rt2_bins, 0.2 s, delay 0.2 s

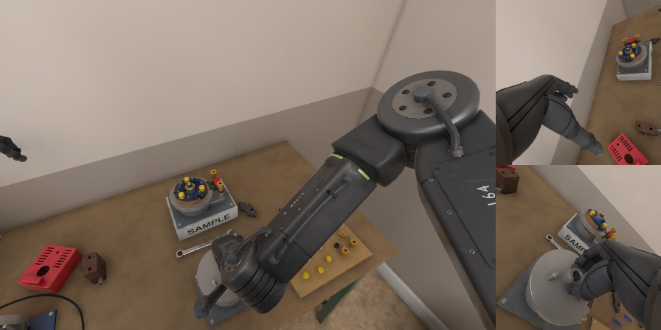R 348 41 116, 2 2 -100, 91 41 3, 19, tips 12 23 104, 20 56 106, 4 54 105, -9 36 47, -18 35 43. L 422 426 332, 0 0 -100, -95 32 0, 81, tips 13 10 103, 18 -89 104, 3 -90 105, -11 -90 102, -24 -88 86. Base. Camera 136 0 610, 73 -2 -68, -3 -100 0

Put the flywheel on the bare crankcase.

0 128 128 124 128 128 128 241 128 128 128 128 128 128 128 128 128 128 128 128 128 128 128 128 128 128 128 128 128 0 128 128 128 128 128 128 128 128 128 128 128 128 128 128 128 128 128 128
